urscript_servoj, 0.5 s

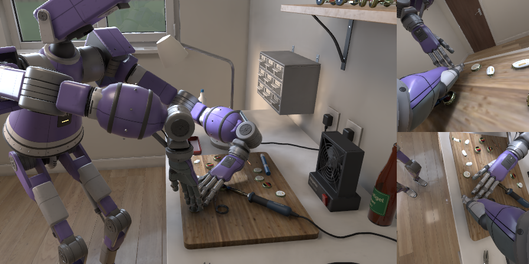R joints 129 6 -116 58 109 -73 -42, 584 -54 838, 0 -62 -79, 1 79 -62, 28, tips 55 104 74, 27 144 97, 6 150 105, -17 145 98. L joints 84 27 -39 49 95 -85 -86, 579 156 748, -4 -22 -98, 1 98 -22, 28, tips 56 -103 75, 27 -144 97, 5 -150 104, -18 -145 97. Torso joints 345. Camera 1049 -498 1316, -58 71 -40, 78 63 -1
servoj([2.2492, 0.1130, -2.0322, 1.0195, 1.9041, -1.2699, -0.7322]) # right
rq_move(180) # right
set_thumb([0.055, 0.104, 0.074]) # right
set_index([0.027, 0.144, 0.097]) # right
set_middle([0.006, 0.150, 0.105]) # right
set_ring([-0.017, 0.145, 0.098]) # right
servoj([1.4588, 0.4663, -0.6888, 0.8517, 1.6604, -1.4816, -1.5060]) # left
rq_move(179) # left
set_thumb([0.056, -0.103, 0.075]) # left
set_index([0.027, -0.144, 0.097]) # left
set_middle([0.005, -0.150, 0.104]) # left
set_ring([-0.018, -0.145, 0.097]) # left
set_torso([0.345])

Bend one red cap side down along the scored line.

servoj([2.2158, 0.0382, -2.0745, 0.9427, 1.8817, -1.3157, -0.7227]) # right
rq_move(174) # right
set_thumb([0.055, 0.103, 0.075]) # right
set_index([0.027, 0.144, 0.096]) # right
set_middle([-0.004, 0.156, 0.099]) # right
set_ring([-0.017, 0.145, 0.097]) # right
servoj([1.4766, 0.4448, -0.7144, 0.8483, 1.6325, -1.4779, -1.4781]) # left
rq_move(169) # left
set_thumb([0.055, -0.103, 0.075]) # left
set_index([0.027, -0.144, 0.096]) # left
set_middle([0.004, -0.158, 0.093]) # left
